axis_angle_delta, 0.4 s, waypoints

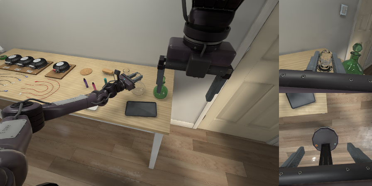R 372 -34 399, 0 0 -100, 0 -100 0, 110. L 736 174 145, 83 -56 -2, -56 -83 0, 31. Camera 131 21 615, 69 17 -71, 24 -97 0

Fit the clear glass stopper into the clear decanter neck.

right position: 0.2 0.0 -0.1; rotation: -0.13 0.99 -0.07 0.1
left position: 0.0 -0.1 -1.0; rotation: 0.51 0.86 -0.05 1.5; gripper: 0.0
